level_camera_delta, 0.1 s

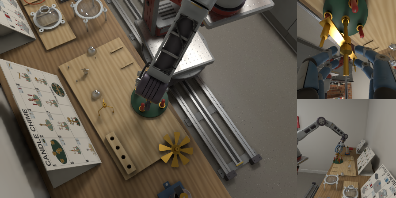R 86 976 492, 9 85 52, -98 0 18, 39, tips 18 -28 147, 18 27 147, -18 27 146, -18 -27 146. Base. Camera 1143, 7 92 39, 100 -7 0

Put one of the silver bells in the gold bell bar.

R499493496500500500499t500500500i500500500m500500500r500500500 B500500500
